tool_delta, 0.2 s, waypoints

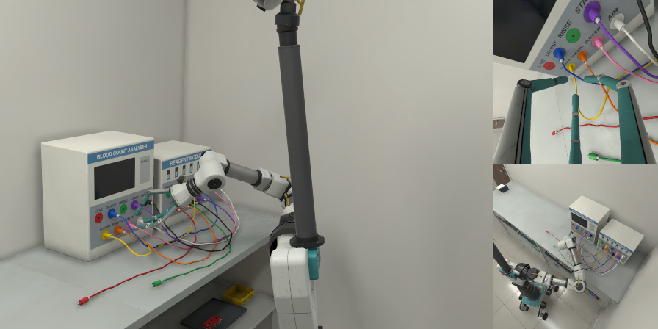R -319 616 1706, -80 59 9, 59 81 -6, 40, tips 0 -25 200, 22 13 199, -25 14 200. Base. Camera 1660, 1 23 97, 100 -6 0

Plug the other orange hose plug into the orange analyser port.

R471512464500478484499t500500500i500500500m503499499 B500500500
